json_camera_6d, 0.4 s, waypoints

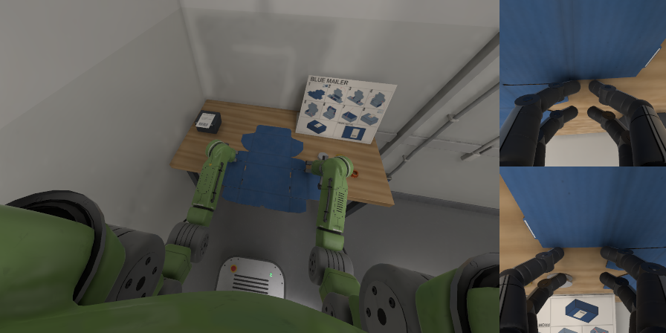R 323 9 821, 9 1 100, -98 -16 9, 43, tips 19 -29 147, 18 29 147, -18 29 146, -18 -29 146. L -108 -60 867, 3 -3 100, -98 -18 2, 9, tips 18 14 147, 18 -11 145, -18 -13 146, -18 14 147. Base. Head 8 56. Camera 1580, 0 -56 -83
{"right": {"position": [0.323, 0.009, 0.821], "rotation": [-0.161, 0.987, 0.003, -0.983, -0.160, 0.094], "gripper": 0.043, "thumb": [0.019, -0.029, 0.147], "index": [0.018, 0.029, 0.147], "middle": [-0.018, 0.029, 0.146], "ring": [-0.018, -0.029, 0.146]}, "left": {"position": [-0.108, -0.060, 0.867], "rotation": [-0.182, 0.983, 0.032, -0.983, -0.183, 0.021], "gripper": 0.009, "thumb": [0.018, 0.014, 0.147], "index": [0.018, -0.011, 0.145], "middle": [-0.018, -0.013, 0.146], "ring": [-0.018, 0.014, 0.147]}, "base": [0.000, 0.000, 0.000], "head": [0.141, 0.977]}

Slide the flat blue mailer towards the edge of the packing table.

{"right": {"position": [0.325, 0.001, 0.812], "rotation": [-0.168, 0.986, -0.008, -0.979, -0.166, 0.114], "gripper": 0.053, "thumb": [0.019, -0.033, 0.147], "index": [0.018, 0.036, 0.148], "middle": [-0.018, 0.030, 0.147], "ring": [-0.018, -0.030, 0.147]}, "left": {"position": [-0.100, -0.069, 0.852], "rotation": [-0.187, 0.982, 0.017, -0.981, -0.187, 0.041], "gripper": 0.057, "thumb": [0.018, 0.028, 0.147], "index": [0.018, -0.050, 0.148], "middle": [-0.018, -0.028, 0.146], "ring": [-0.018, 0.027, 0.147]}, "base": [0.000, 0.000, 0.000], "head": [0.135, 0.977]}
